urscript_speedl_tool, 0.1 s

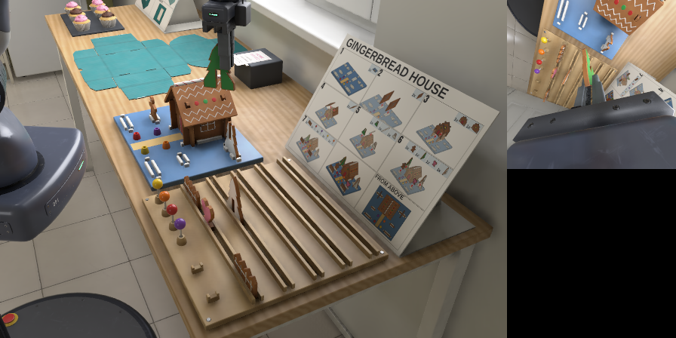R -49 361 895, 1 100 0, 31 0 95, 6. Base. Camera 620, 0 57 83, 100 -1 0

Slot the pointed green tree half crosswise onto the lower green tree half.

speedl(in_tool([0.111, 0.184, -0.023, 0.01, 0.02, -0.51]), a=5)
rq_move(246)
set_base([0.000, 0.000, 0.00])
